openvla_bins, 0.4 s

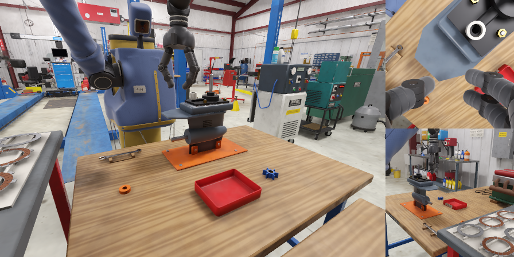R -51 -165 642, -3 94 33, 95 12 -27, 38, tips 0 -31 177, 15 29 178, -15 30 178. Camera 384, 2 -94 -33

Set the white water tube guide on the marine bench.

163 109 164 128 151 137 64 128 128 128 128 128 128 128 128 128
